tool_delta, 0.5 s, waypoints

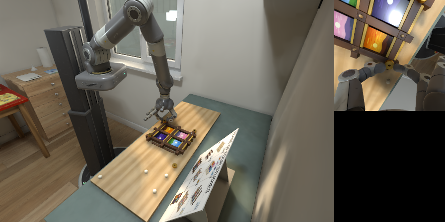R -8 661 921, 0 100 0, -98 0 22, 18, tips 0 -21 158, 30 124 157, 0 20 161, -30 126 155. Base. Camera 729, 0 54 84, 100 -1 0

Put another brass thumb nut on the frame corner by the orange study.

R500500505500500502486t500516489i500502498m500475486r500500500 B500500500
